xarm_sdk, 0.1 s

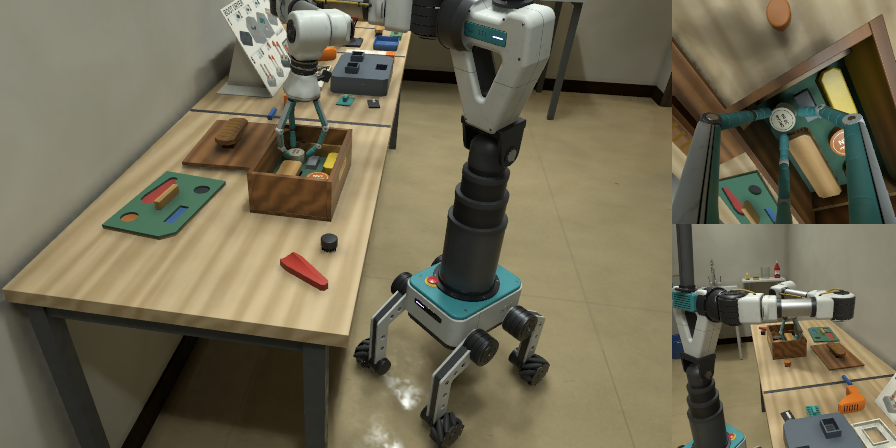R 446 -229 56, 3 -13 -99, 27 96 -12, 45, tips 0 -28 199, 26 15 199, -25 15 199. Base. Camera 1061 794 633, -49 -68 -55, -82 58 2
arm.set_servo_cartesian([446.0, -228.7, 56.5, -173.3, 3.9, 164.8])
arm.set_gripper_position(220)
arm.move_thumb(0.0, -28.4, 199.1)
arm.move_index(25.8, 14.8, 199.5)
arm.move_middle(-25.1, 14.7, 199.4)
base.move(0.0, 0.0, 0.0)

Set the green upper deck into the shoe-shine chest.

arm.set_servo_cartesian([441.7, -216.7, 80.1, -173.9, 3.0, 168.3])
arm.move_thumb(0.0, -29.4, 199.1)
arm.move_index(25.1, 14.2, 199.4)
arm.move_middle(-24.9, 15.4, 199.3)
base.move(0.0, 0.2, 0.0)
